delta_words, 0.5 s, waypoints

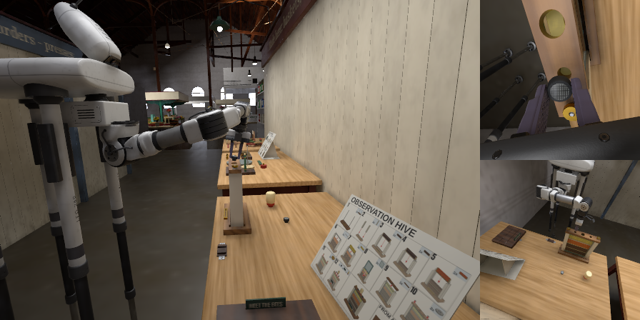R -31 203 1161, -20 98 0, 98 20 3, 28. Base. Camera 560, -1 19 98, 100 3 0

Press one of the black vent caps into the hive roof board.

R down 10 tipaway 0 close 28 B500500500
